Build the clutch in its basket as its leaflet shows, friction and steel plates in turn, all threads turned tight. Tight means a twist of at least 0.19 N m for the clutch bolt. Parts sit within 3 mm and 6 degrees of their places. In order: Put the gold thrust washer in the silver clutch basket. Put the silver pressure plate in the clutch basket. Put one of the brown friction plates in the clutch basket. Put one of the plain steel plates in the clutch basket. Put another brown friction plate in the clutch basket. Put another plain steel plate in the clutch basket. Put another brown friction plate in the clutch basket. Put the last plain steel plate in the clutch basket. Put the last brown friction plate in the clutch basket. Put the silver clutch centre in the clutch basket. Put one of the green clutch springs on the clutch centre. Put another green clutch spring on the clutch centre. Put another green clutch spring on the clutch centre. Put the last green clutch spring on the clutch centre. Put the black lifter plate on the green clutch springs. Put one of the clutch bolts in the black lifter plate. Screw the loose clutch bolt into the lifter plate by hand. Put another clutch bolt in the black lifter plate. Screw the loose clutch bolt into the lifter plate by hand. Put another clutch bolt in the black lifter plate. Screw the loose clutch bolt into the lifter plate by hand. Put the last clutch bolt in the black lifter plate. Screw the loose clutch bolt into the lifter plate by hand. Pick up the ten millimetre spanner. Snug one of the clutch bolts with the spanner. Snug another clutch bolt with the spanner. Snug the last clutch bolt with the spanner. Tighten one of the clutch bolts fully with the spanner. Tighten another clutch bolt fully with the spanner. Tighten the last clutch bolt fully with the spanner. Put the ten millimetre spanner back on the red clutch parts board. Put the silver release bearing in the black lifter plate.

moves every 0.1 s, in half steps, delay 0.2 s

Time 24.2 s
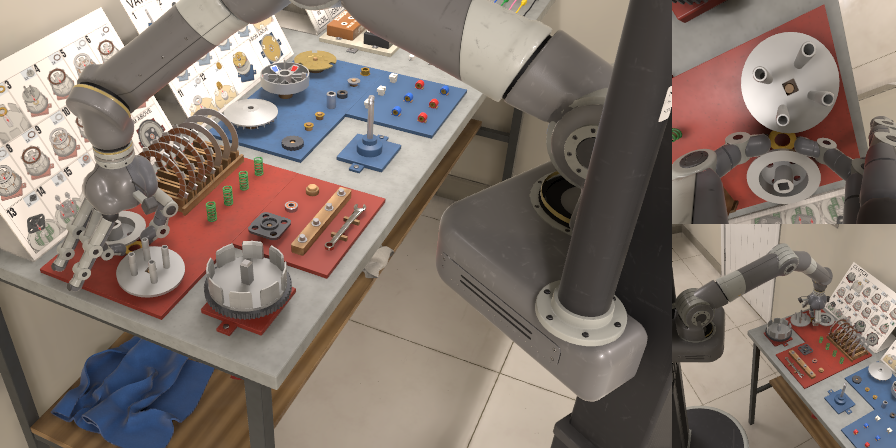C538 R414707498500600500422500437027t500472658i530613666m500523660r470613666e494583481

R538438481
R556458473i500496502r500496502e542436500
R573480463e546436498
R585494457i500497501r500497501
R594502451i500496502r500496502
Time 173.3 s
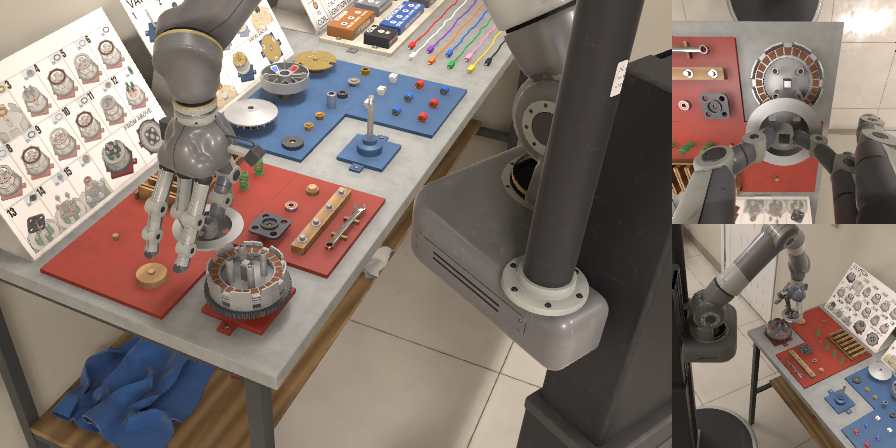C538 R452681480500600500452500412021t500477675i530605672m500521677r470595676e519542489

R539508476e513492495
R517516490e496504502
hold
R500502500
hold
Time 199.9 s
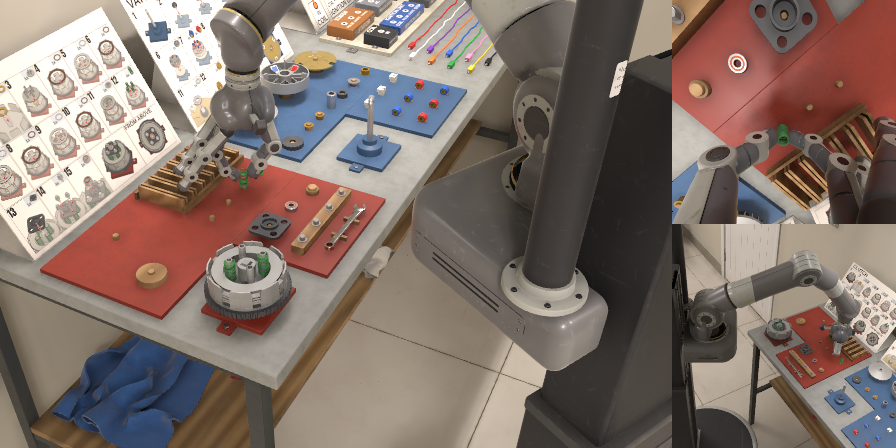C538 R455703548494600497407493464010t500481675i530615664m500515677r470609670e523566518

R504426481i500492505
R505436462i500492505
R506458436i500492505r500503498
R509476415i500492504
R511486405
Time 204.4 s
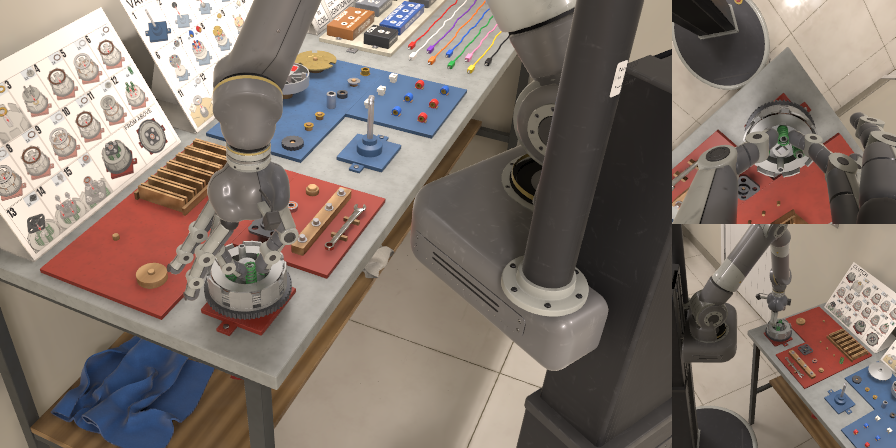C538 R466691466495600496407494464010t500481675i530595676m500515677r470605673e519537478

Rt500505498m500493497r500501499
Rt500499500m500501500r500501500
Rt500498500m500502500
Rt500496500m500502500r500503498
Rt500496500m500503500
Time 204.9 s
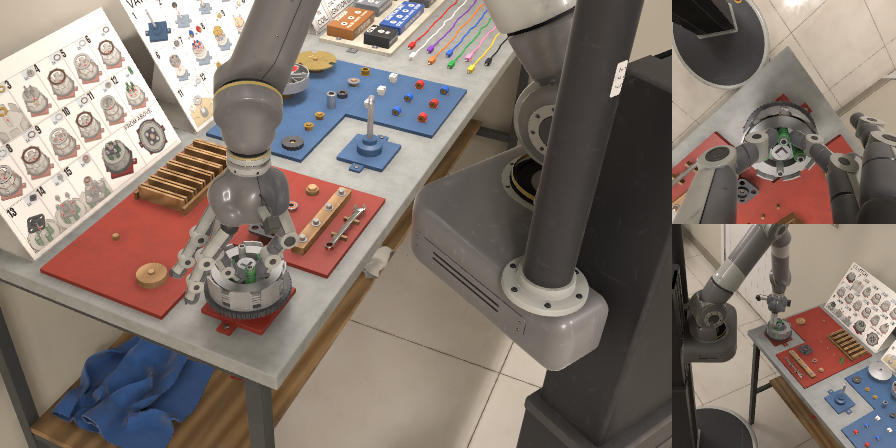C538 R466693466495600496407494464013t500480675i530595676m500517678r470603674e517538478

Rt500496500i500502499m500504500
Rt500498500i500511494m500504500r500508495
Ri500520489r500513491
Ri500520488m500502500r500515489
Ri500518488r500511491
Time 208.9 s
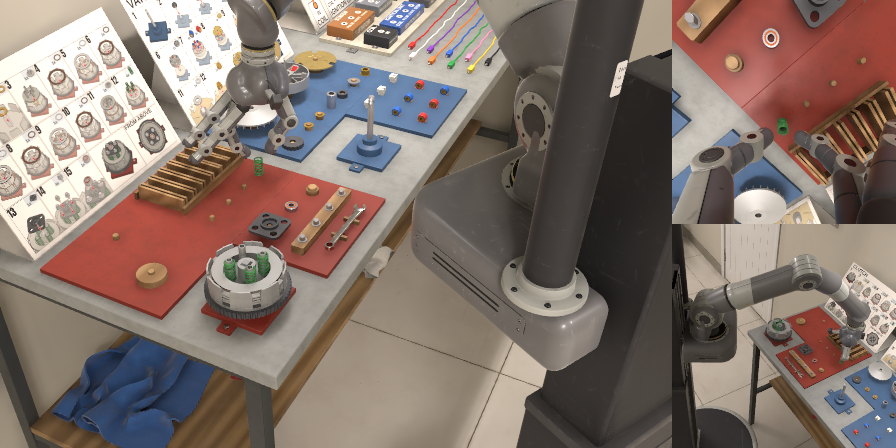C538 R461699560494600498407494463026t500474675i530625657m500524678r470623659e529565521

R500524500
R501522498
R500514500t500503500m500496500r500502498
R500506500t500504500m500495500
R500502500m500495500
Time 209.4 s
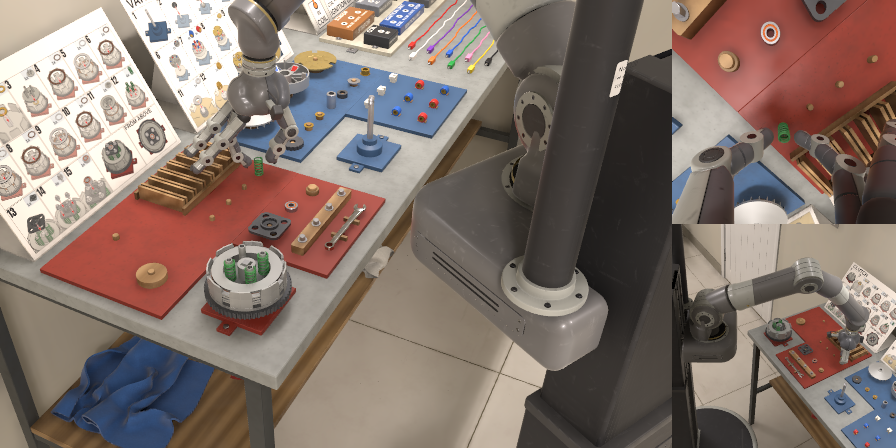C538 R461704560495600498407494463026t500474675i530625657m500524678r470623659e528569523

Rt500504500m500495500
Rt500504500m500495500
Rt500504500m500495500
Rt500499500m500498499
Rt500506498i500498502m500488495r500501499
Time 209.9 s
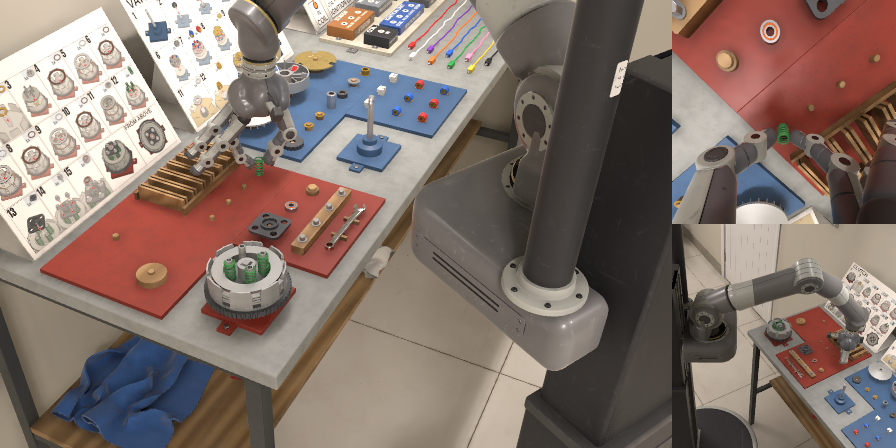C538 R461704560494600498407494463015t500479676i530625657m500517679r470622660e527569523

Rt500513495i500494505m500478490r500497502
R500498500t500519492i500491508m500473486r500493505
R500488500i500492507m500474487r500492506
R500474500t500518492i500492506m500474487r500495504
R501450498i500492506r500498501
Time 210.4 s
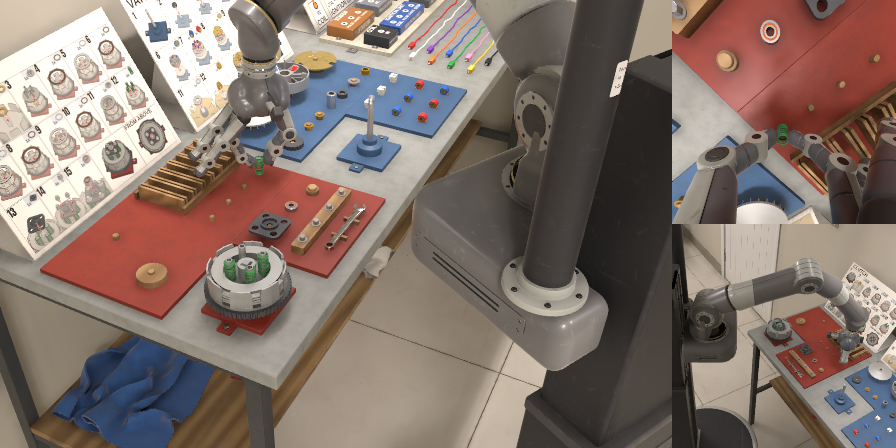C538 R461704560494600498407494463010t500480675i530618663m500514677r470613667e527569523

R501430496i500494504
R499426480e522454476
R501436461r500502498
R500456438
R499476418
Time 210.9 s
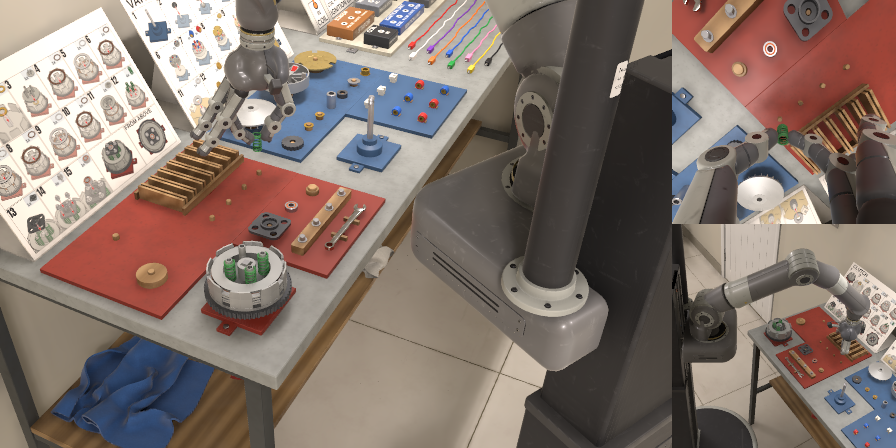C538 R461688557494600498407494463010t500480675i530605672m500514677r470604673e531560518

R498486406
R499490401
R501492398
R500492400
R499492398
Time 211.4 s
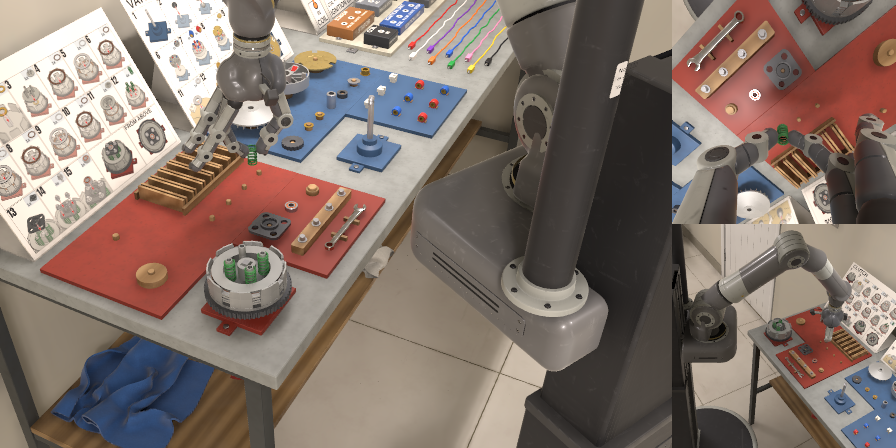C538 R461682532494600498407494463010t500481675i530604673m500514677r470602674e532547507

R500492400
R500492400
R499492398
R500494397
R499494401
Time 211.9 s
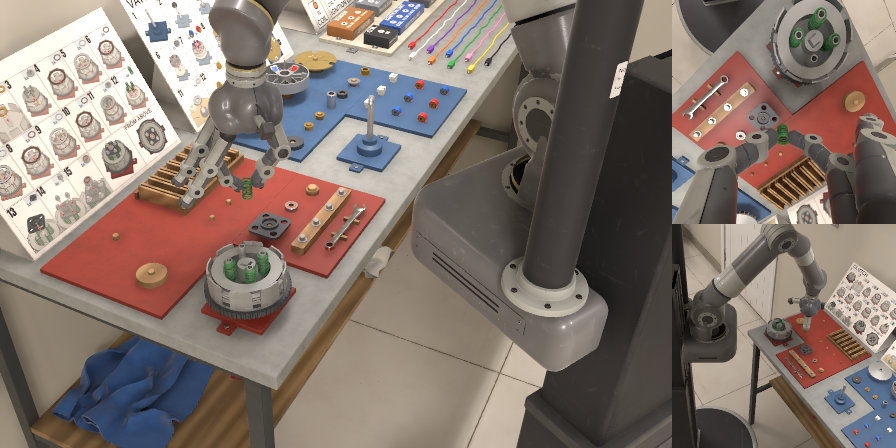C538 R462680504494600498407494463010t500481675i530604673m500514677r470602674e531538494

R499494411
R501500427
R501510457
R500516483
R500512497
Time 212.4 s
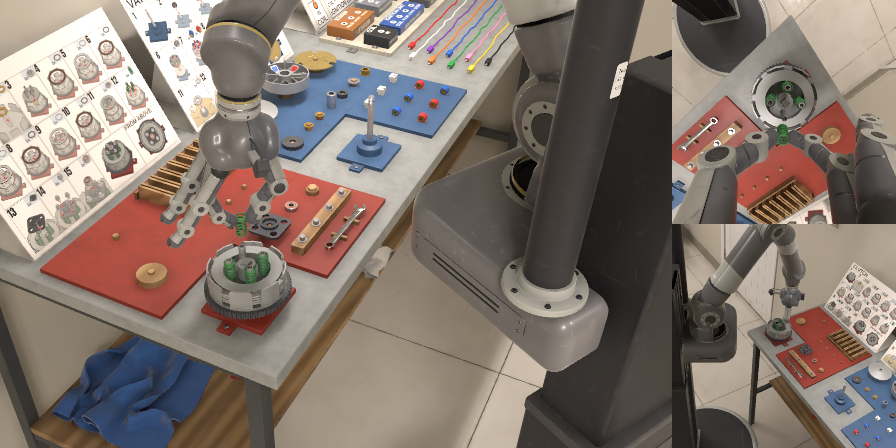C538 R462680480494600498407494463010t500481675i530604673m500514677r470602674e528533481

hold
hold
R500498500
hold
R500500497498500499500
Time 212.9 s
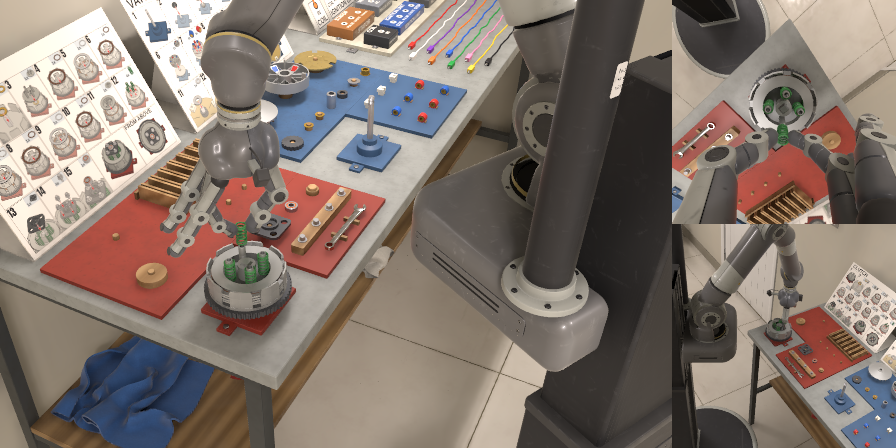C538 R462682479494600498407494463010t500481675i530604673m500514677r470602674e526534481

hold
R501502498500500497500
R500502500
R498506499
R500510500
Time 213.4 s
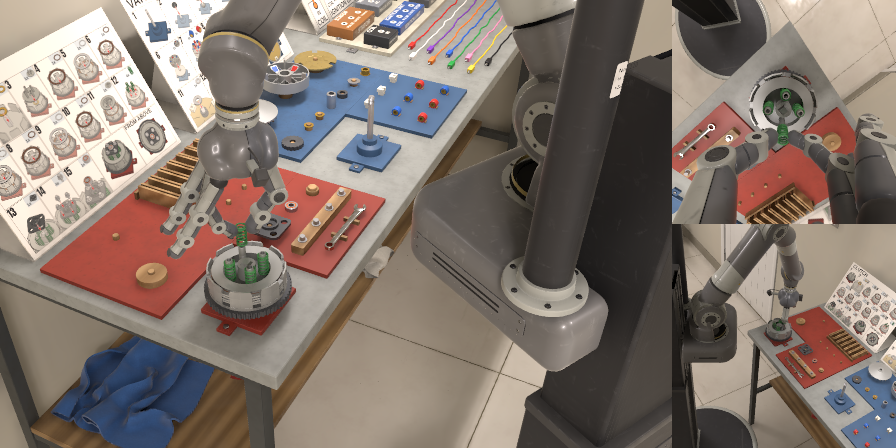C538 R462682478496600497407495463010t500481675i530604673m500514677r470602674e526535482

R502510501
R500510500
R501510498
R500510500
R500510500
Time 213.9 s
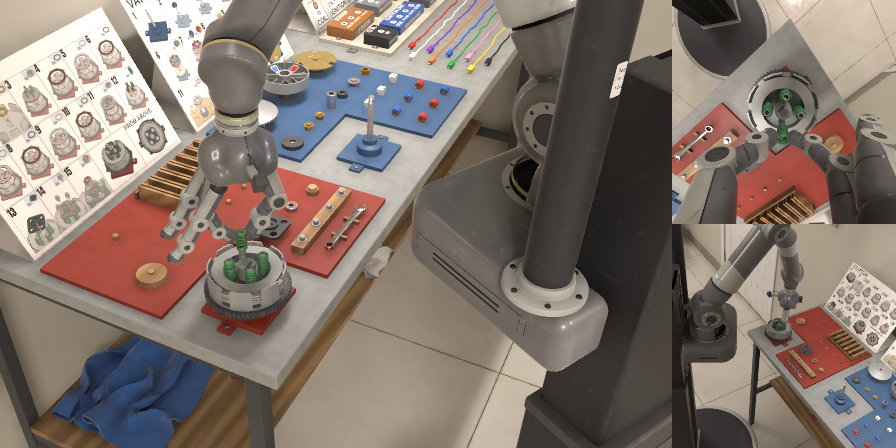C538 R462685478496600497407495463010t500481675i530604673m500514677r470602674e524536482

R500510500
R500510500
R500510500
R502510501
R502510501
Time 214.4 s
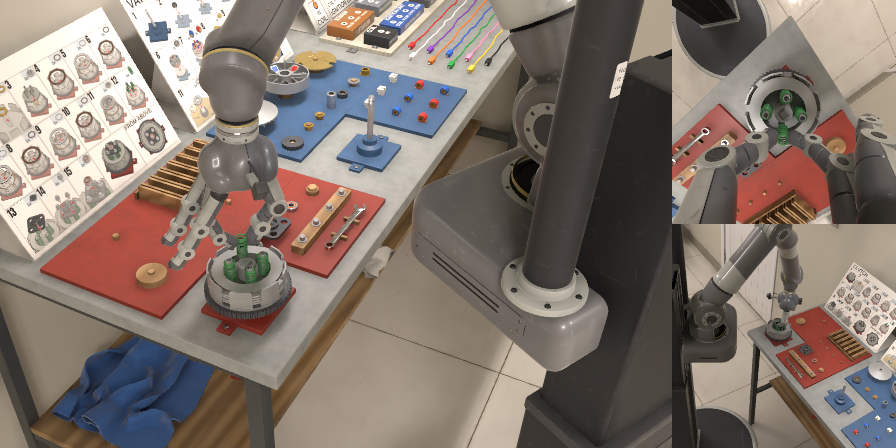C538 R462687478496600497407495463010t500481675i530604673m500514677r470602674e522538483

R500510500
R500510500
R500510500
R501510498
R500510500
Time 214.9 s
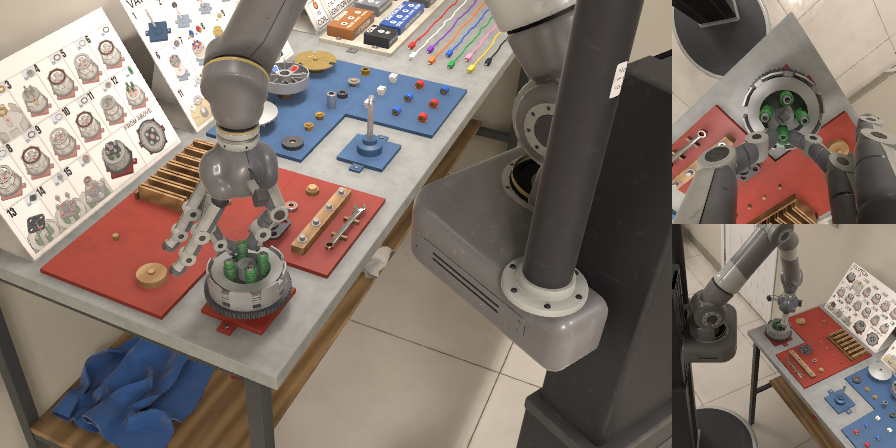C538 R462690478496600497407495463010t500481675i530604673m500514677r470602674e520539484

R500508500t500514495i500503498m500480492r500505497
R500504500t500505499i500501499m500493498r500502499
Rt500499500i500501500m500501500r500501500
Rt500498500m500502500
Rt500497499m500502499r500499501
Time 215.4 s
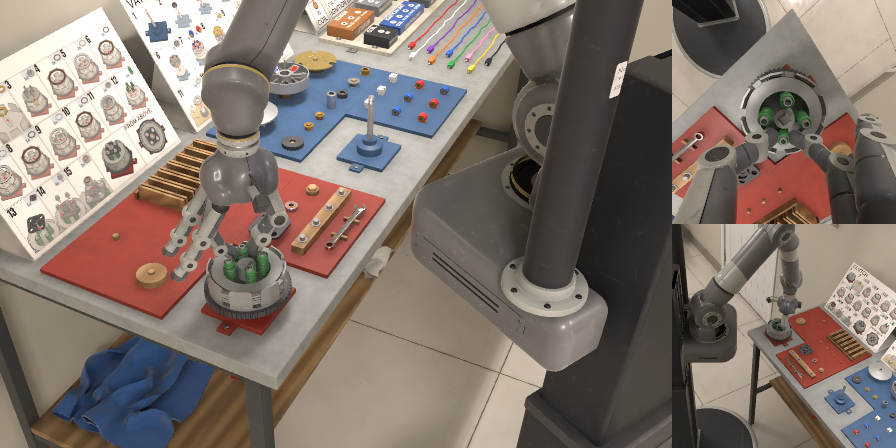C538 R462692478496600497407495463012t500480675i530602674m500515678r470603673e518540484

Rt500497499i500501499m500502499r500498501
Rt500496500i500503498m500505500r500503498
Rt500498500i500506496m500504500r500507495
Rt500499501i500513491m500504501r500512492
Ri500514490r500517488
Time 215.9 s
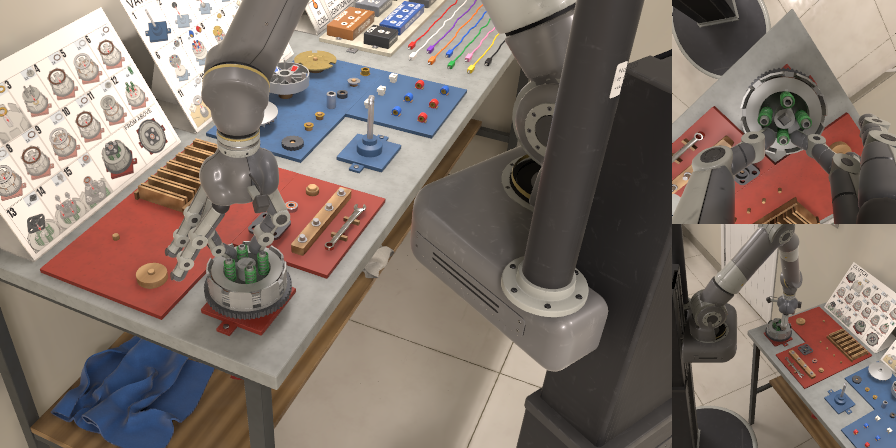C538 R462692478496600497407495463020t500476675i530605672m500520677r470600675e518540484

Ri500512490
Ri500509493r500519485
hold
Rr500510492
R500488500i500505496
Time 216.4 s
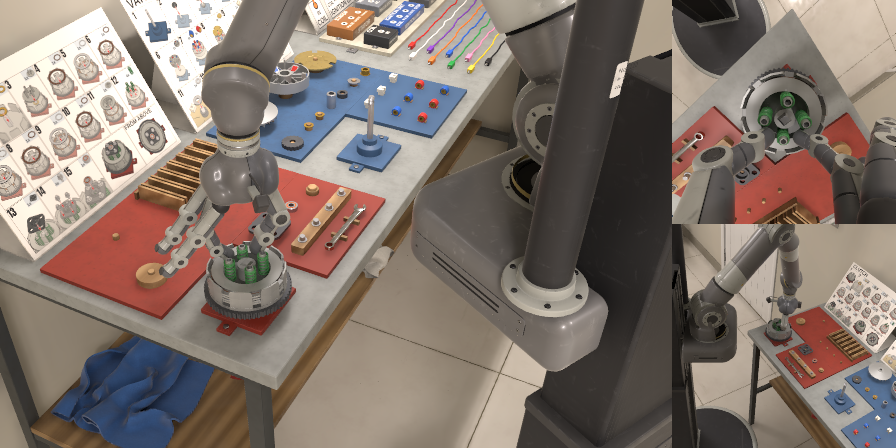C538 R462692478496600497407495463023t500475676i530619662m500522678r470616664e518540484

R500476503t500499500i500504496r500504496
R502460511500498500500i500503497r500502498
R501454526500492500500
R499468556501482498500
R500490586502476497500
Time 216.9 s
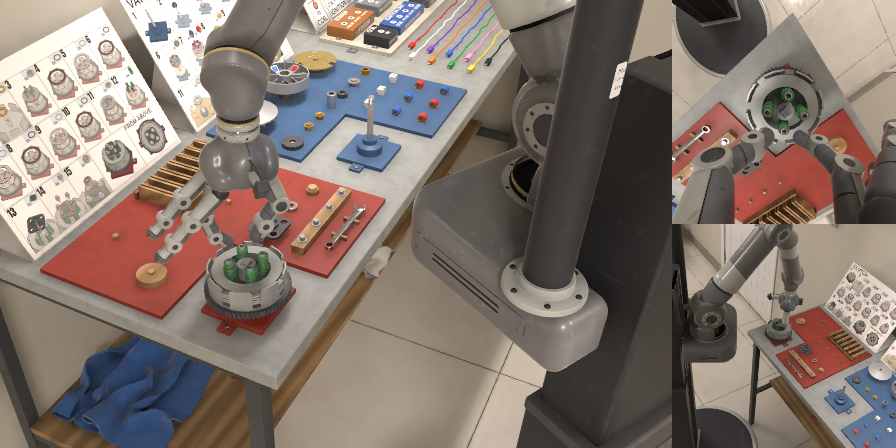C538 R462686480496600497408495462024t500475676i530624657m500522678r470624657e522538484

R500502600502472497500
R501502602502470497500
R501500592504474498500
R500500579504478498500
R499502556502482497500
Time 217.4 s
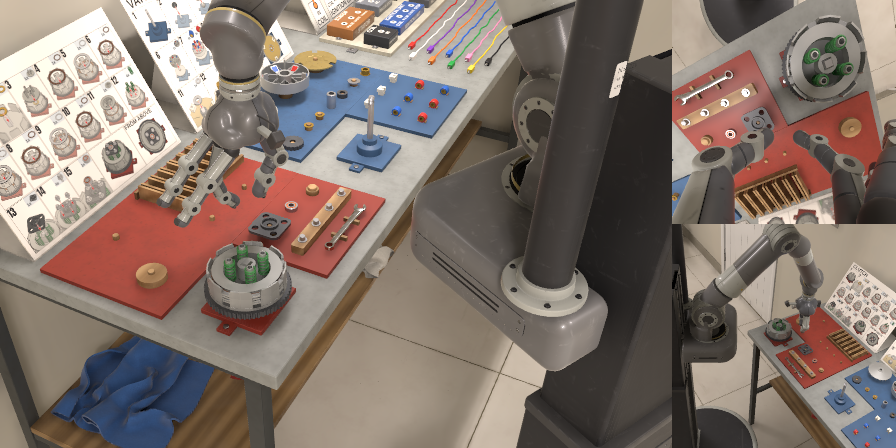C538 R462683505499600498420498440024t500474676i530625657m500522678r470624657e528540494

R500500534501490498500
R500500514503496500500
hold
hold
hold
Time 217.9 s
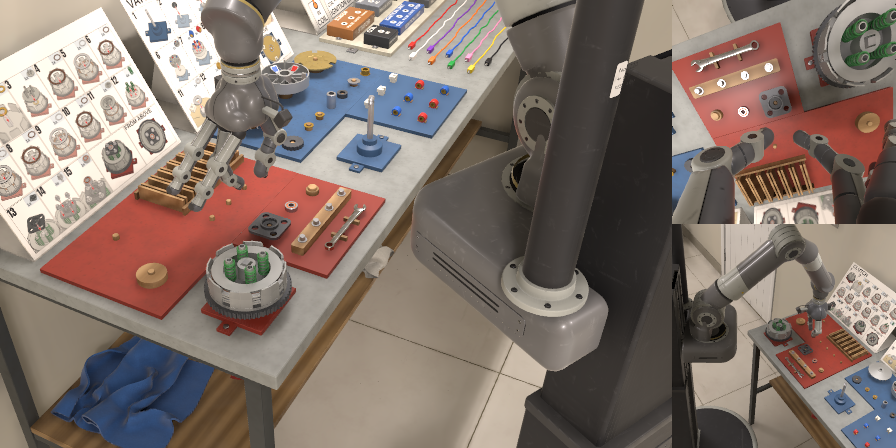C538 R462684516500600500428500431024t500474676i530625657m500522678r470624657e529544500

B499500500
B490500500
B475500500
B464500501
B461500501
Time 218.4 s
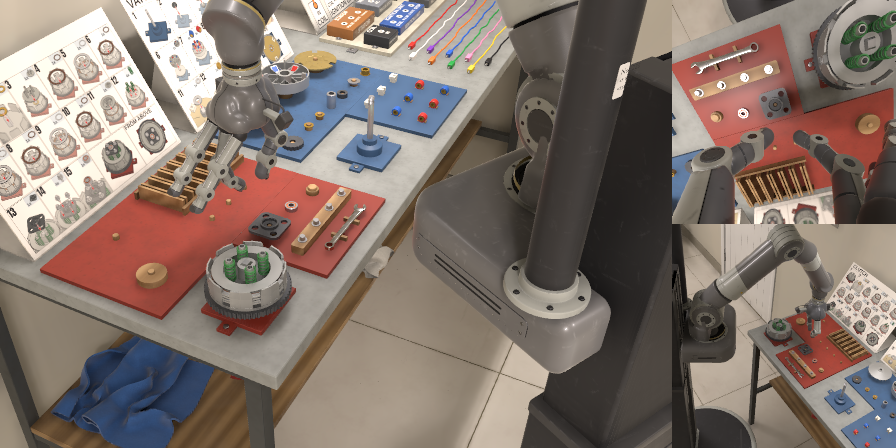C538 R463684514500600500427500431024t500474676i530625657m500522678r470624657e530544499

B468500501
R499502504 B484500501
hold
hold
hold
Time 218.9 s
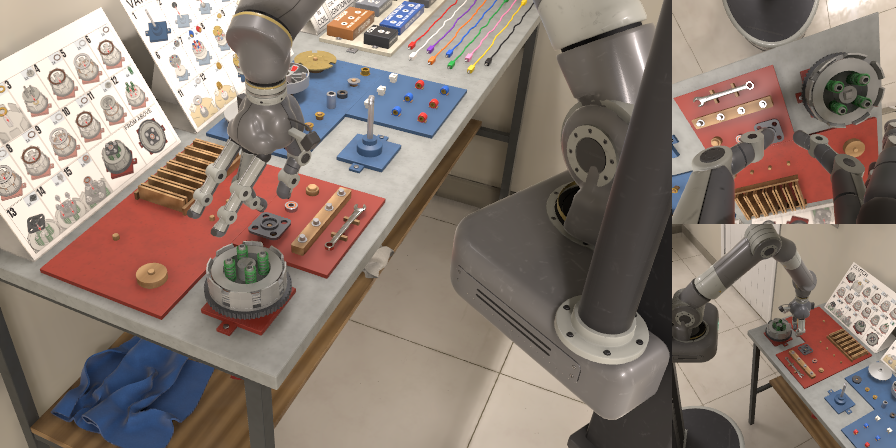C538 R472683500500600501428500431024t500474676i530625657m500522678r470624657e539543485

hold
hold
hold
Rt500499501m500502501
Rt500485505m500516504
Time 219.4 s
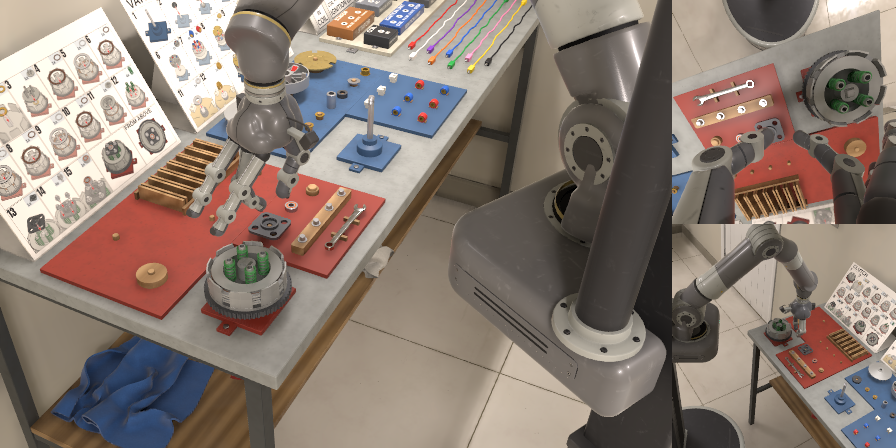C538 R472683501500600500428500431024t500474676i530625657m500522678r470624657e539543485

Rt500461507m500539506
Rt500446503m500554502
Rt500450497m500552495
Rt500467494
Rt500480494m500516495
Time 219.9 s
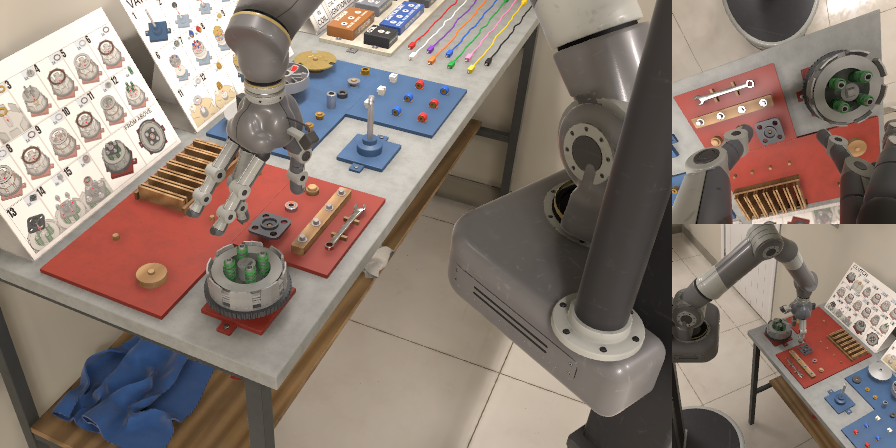C538 R472683501500600500427500431108t500435683i530625657m500566684r470624657e539543485

Rt500489496
hold
R500496500
R500488500
R500484500500504500500t500501500m500498501
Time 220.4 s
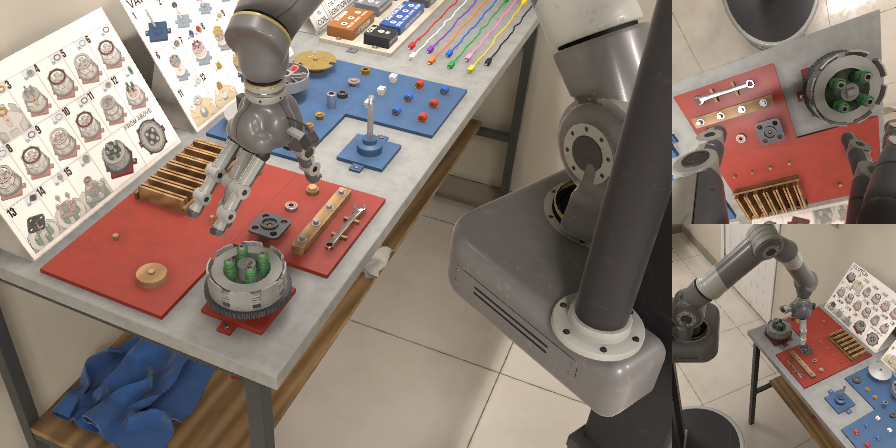C538 R472683501500600500428500431152t500409676i530625657m500590678r470624657e539543485

R500492503500508500500t500507503i500497503m500488504r500497502
R501500506500512500500t500505500i500500501m500495500r500500499
R500506507500514500500t500505502i500498502m500493502r500499501
R498506506500512500500t500498499i500501499m500504498r500502498
R499508504500512500500t500502498m500500498
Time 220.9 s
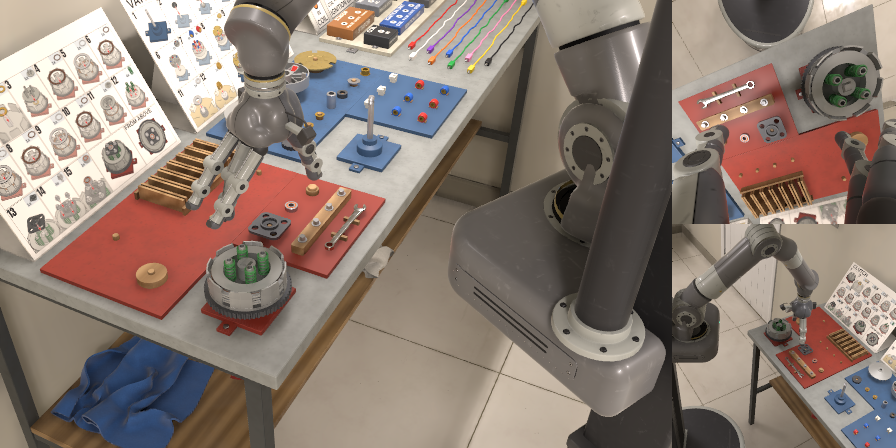C538 R472681502500600500423500436145t500413677i530624658m500582680r470623658e540542484

R499508504500512500500t500502498m500500498r500501499
R499506504500512500500t500503499m500498499
R499506504502514501500t500504500m500496500
R499508504500514503500t500504500m500495500
R501508506499512502500t500504500
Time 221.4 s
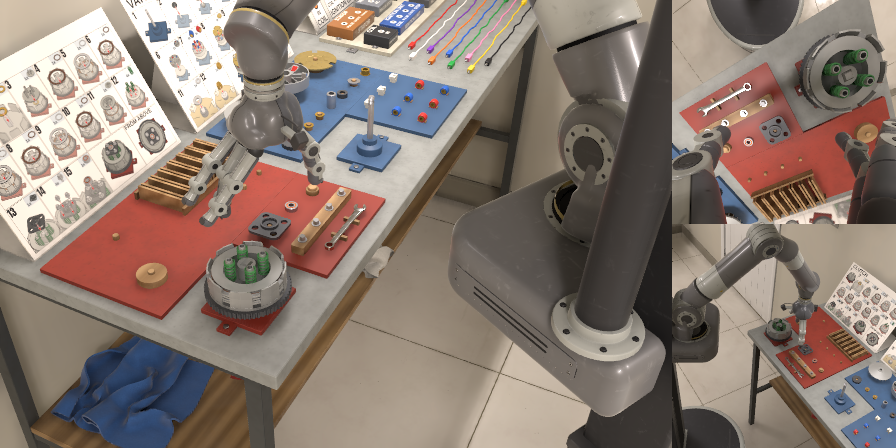C538 R471683503500600500416500446143t500415676i530623658m500582678r470625656e538544485

R500506507500512500500t500503500m500496500
R498506506500512500500t500503500m500496500
R499506504500512500500m500496500
R499508504500512500500t500508500m500496500
R499508504502514501500t500503500m500496500
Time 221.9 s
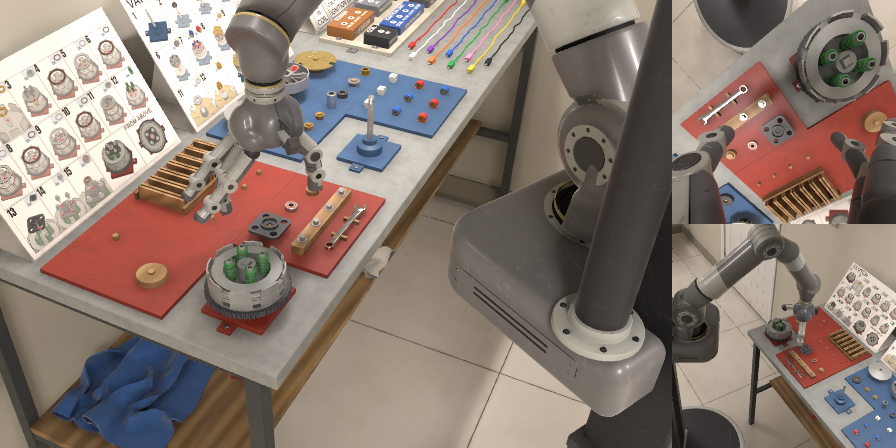C538 R471686504499600500409500457130t500421676i530623658m500575678r470625656e537545485

R499506504502514501500t500508500m500496500
R499506504500512500500t500501500m500496500
R500508507500512500500t500508499m500496500
R500508507500512500500t500501499m500495500
R499506504499512502500t500508499m500495500
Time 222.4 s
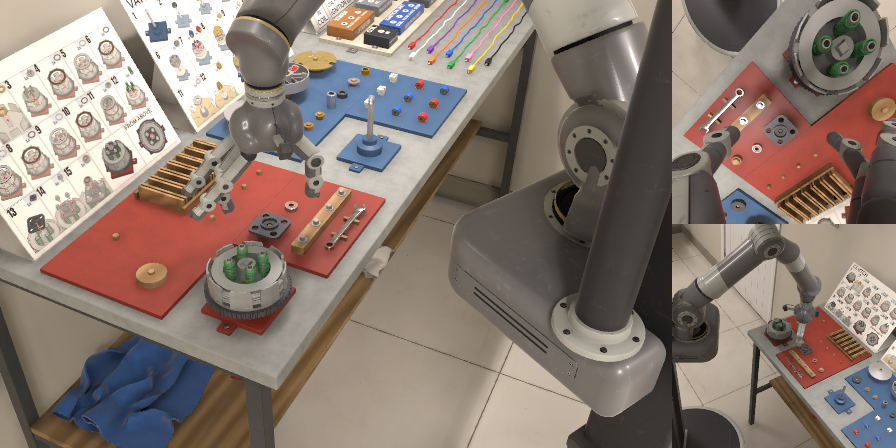C538 R471688506499600501405500469118t500428677i530623658m500569678r470625656e535545485

R499506504499512502500t500501500m500495500
R499506504500514500500t500508500m500495500
R499506504502514501500t500502500m500495500
R499508504502512501500t500508500m500495500
R501508506500512500500t500502500m500495500
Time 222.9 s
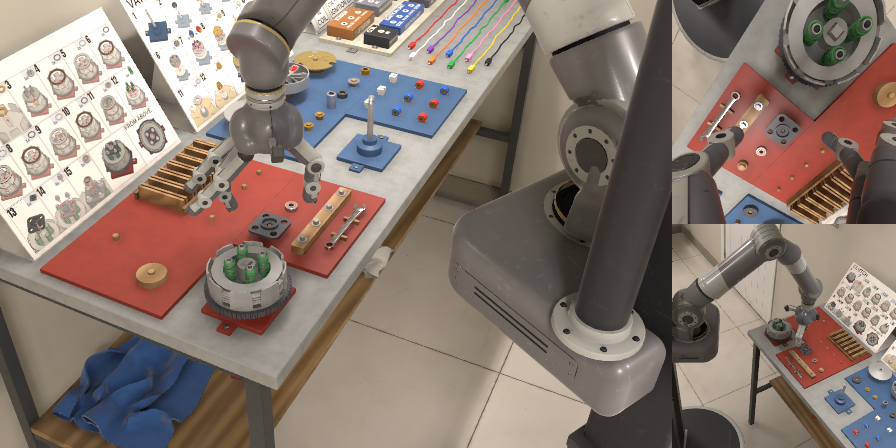C538 R470690507499600501402499482104t500435676i530623658m500562678r470625656e534547485

R500506507500512500500t500508500m500495500
R499506504500512500500t500502500m500495500
R498508503499512502500t500508500m500495500
R499508504499514502500t500498500m500498500
R500506507500514500500t500504500i500499500m500490499r500497503
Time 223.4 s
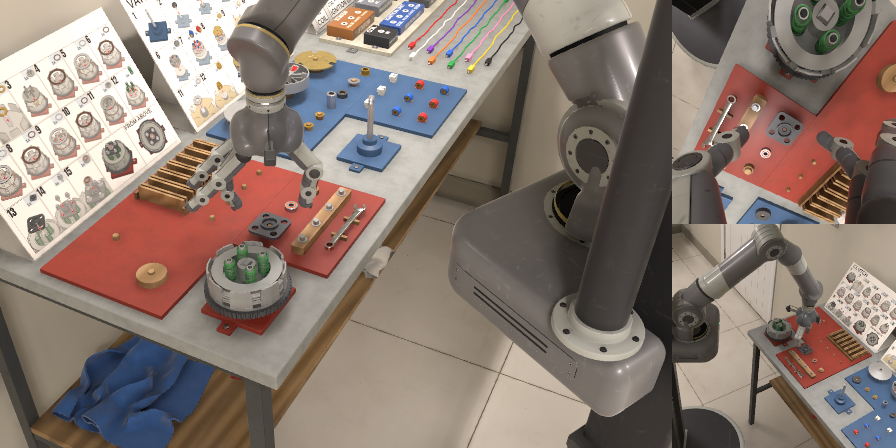C538 R470692509499600501400499494091t500441676i530623658m500555678r470625656e532548485

R498506506500512500500i500501498m500495500r500500501
R499506504502512501500t500510499m500495500
R501506506502512501500t500504500i500504496m500494500
R499506504500512500500t500501500i500505495m500498500
R499508504500512500500t500505498m500497495
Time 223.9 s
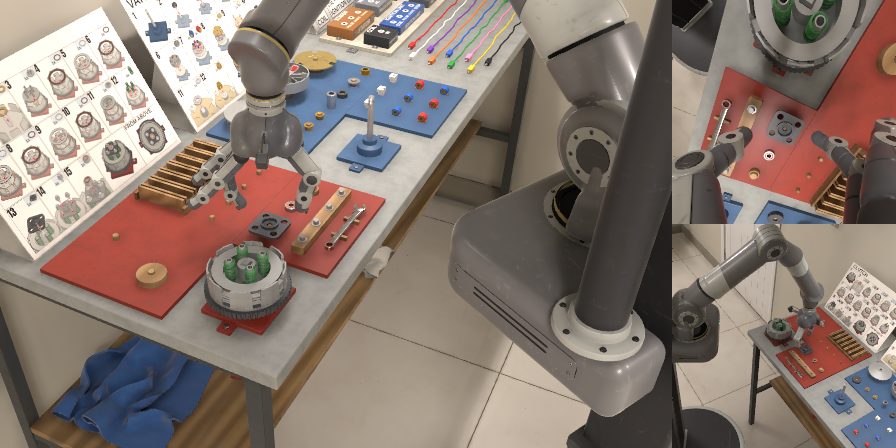C538 R470694510498600501400498507077t500447676i530619662m500547678r470625657e531549486

R499508504500512500500t500506497m500497492
R499508504499514502500t500507495m500497492
R499506504499514502500t500506493m500496493
R501506506500512500500t500505493m500497494
R498506506500512500500t500505492m500495492
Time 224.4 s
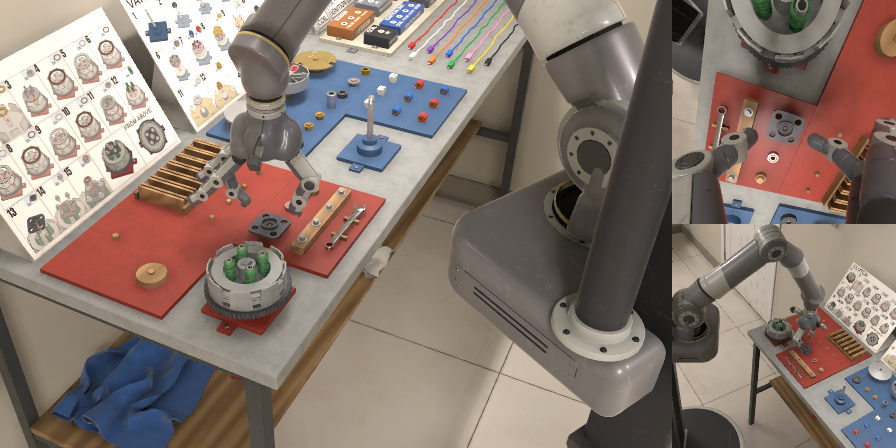C538 R470696512498600501402497519063t500454672i530619662m500541670r470625657e529550486

R498508506500512500500t500504494
R501508506502514501500t500503495m500495495
R499506504500514503500t500502496m500497498
R499506504499512502500t500506495m500496499
R500506507500512500500t500501502i500505496m500496499r500499501
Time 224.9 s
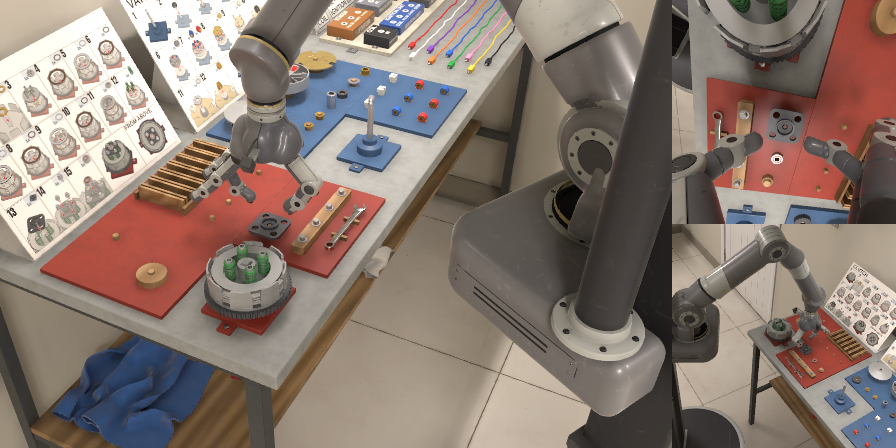C538 R470698513497600501405497532048t500462662i530619662m500534660r470625657e527552486

R499508504500512500500t500498502i500506495m500498500r500500499
R499510504500512500500t500502499m500496500r500500499
R499514504500510500500r500501499
R500518503500506500500
R502518501t500503499
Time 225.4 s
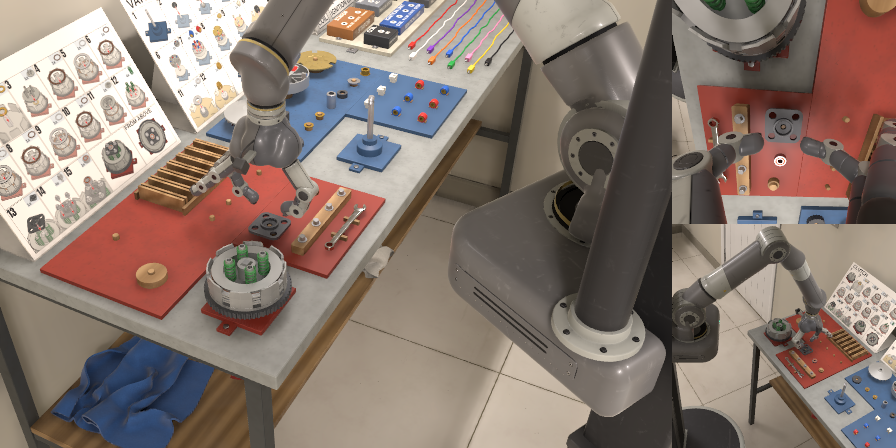C538 R469700515497600501410497543042t500464660i530624658m500529660r470624657e526553486

Rt500503499m500498499r500499501
Rt500506498i500497502m500492497r500495505
Rt500501500i500499500m500499500r500499500
Rt500505499i500498501m500493498r500497503
Rt500501501i500503498m500504502r500502498
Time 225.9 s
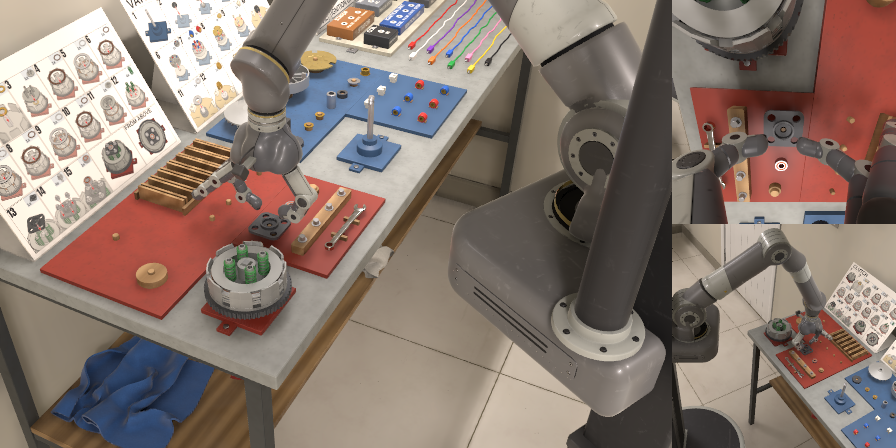C538 R469703515497600501410497544030t500470657i530623659m500524658r470623658e524555487

Rr500502498
R498506499
R498512499r500504496
R500518500r500505496
R500522500
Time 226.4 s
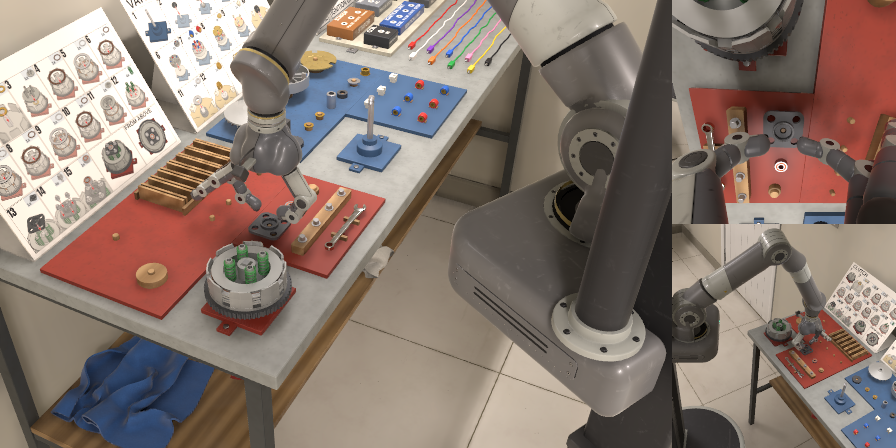C538 R469704515497600501410497544032t500471658i530625657m500526660r470620661e524555487

R500522497499502502500
R500516497t500503500m500498500r500501499
R500508500t500505500m500495500
Rt500505500
Rt500504500m500495500
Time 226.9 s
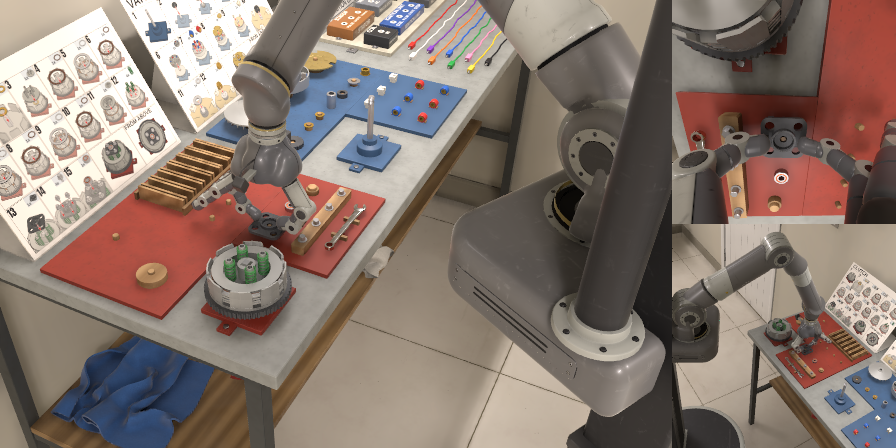C538 R469709515497600501411497545030t500472658i530625657m500526660r470625657e522559489

Rt500499500m500499500
Rt500501499i500498502m500495498r500498502
Ri500496503r500496504
Rt500503499i500495504m500494498r500495504
Ri500496503r500496503
R500496500i500494505r500497502
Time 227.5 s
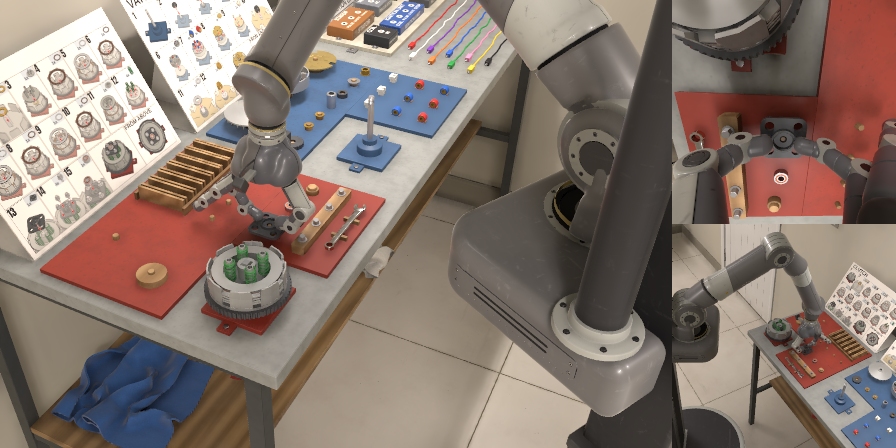C538 R469709515497600501411496545024t500474658i530622659m500522660r470622659e522559489

R500488500i500494505r500495504
R500470500t500504498m500494498r500495504
R500446500t500505498i500496503m500493497r500494504
R501432496
R498430482t500506497i500497502m500492496r500495503
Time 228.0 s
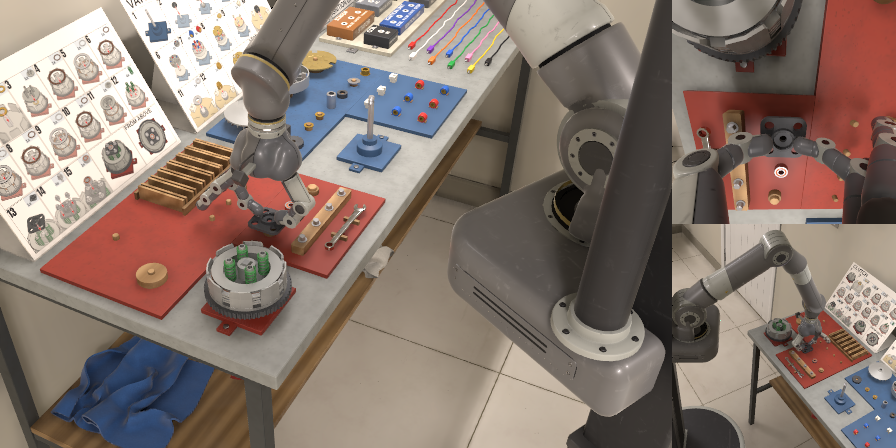C538 R469704514497600501411496545023t500474658i530615665m500522660r470615665e523557488

R495440462i500497502m500491496r500496503
R490458441t500507497i500496503m500490496r500495503
R488474423i500495503m500489495r500495503
R487486412t500508496m500488494r500495503
R487490407i500497502m500487494r500495503
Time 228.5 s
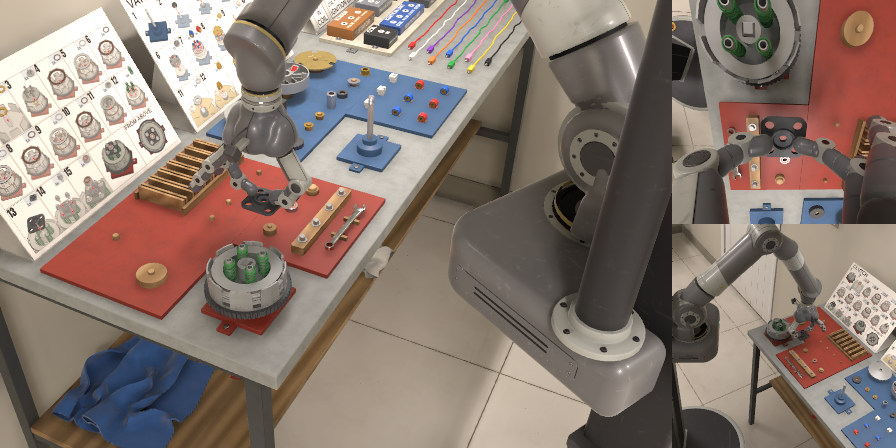C538 R468689504496600501411496545023t500475658i530610668m500522661r470608669e529545479

R487492405t500509496i500495503r500495503
R486494409i500495503m500486493r500495502
R490498421t500510495m500485493r500495502
R492504443i500496502m500484492r500496502
R495512469i500496502r500497502
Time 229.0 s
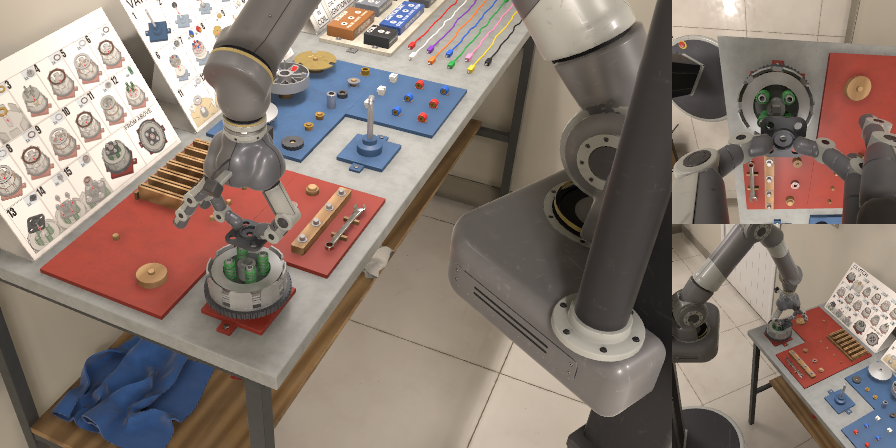C538 R464687479496600501411496545023t500475659i530603672m500522661r470600673e526540466

R497514490
R500508500i500496502r500497501
hold
hold
Ri500498501
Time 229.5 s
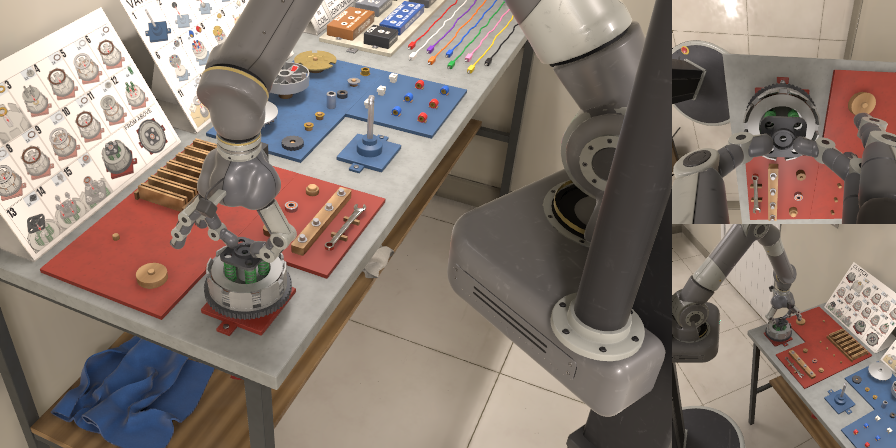C538 R463689473497600501411497545023t500475659i530598675m500522661r470595676e523540462

R501500498
R501500498502498501500
R501500498503498500500
R501500498
R500502500
R502504501
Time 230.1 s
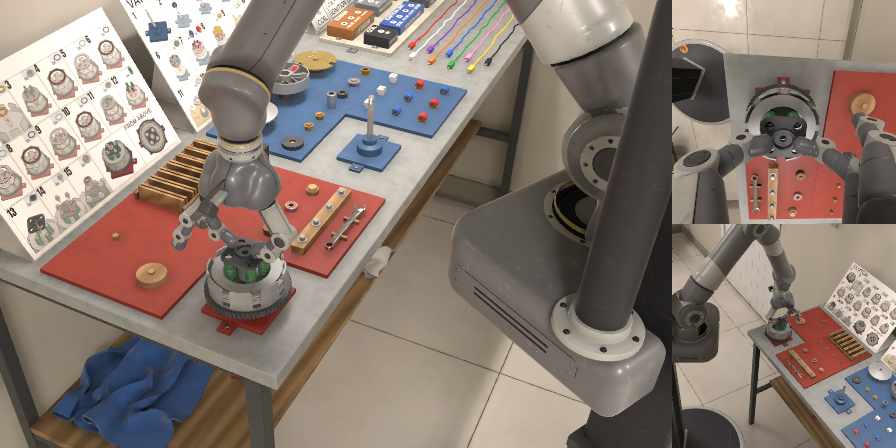C538 R464689472497600502410496544023t500475659i530596676m500522661r470595676e523540461

R502504501
R500504500
R500504500t500506497m500490496
Rt500501499m500498499
Rt500499500m500501500
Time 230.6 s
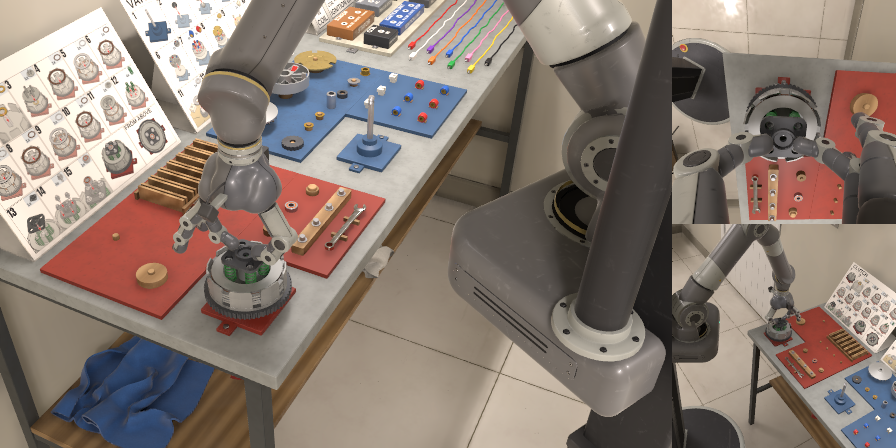C538 R464690472497600502410496544023t500475659i530596676m500522661r470595676e523541461

Rt500497500m500503500
Rt500495500m500504500
Rt500497500i500507497m500504500r500507497
Ri500516490r500518490
Ri500521487r500520489
Ri500518487m500500499r500519487
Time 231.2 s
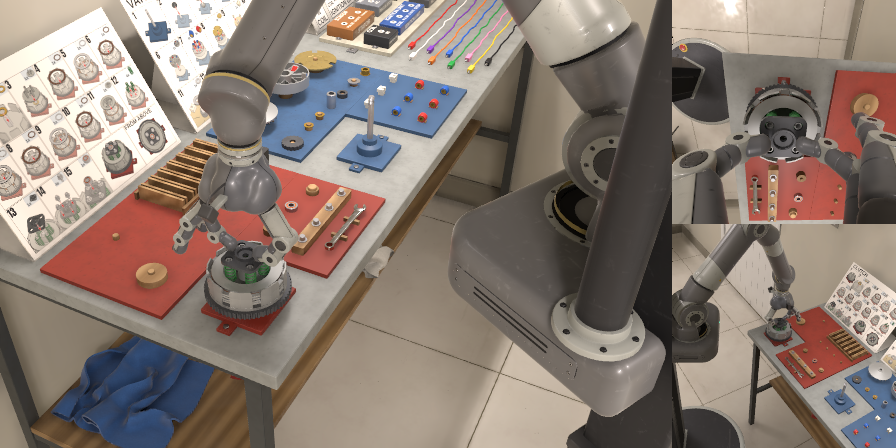C538 R464691472497600502410496544030t500471658i530598675m500525661r470596675e522541461

Ri500513490r500514490
Rr500509493
Ri500503497r500505496
Ri500503497r500502498
R500496500t500501500i500506494
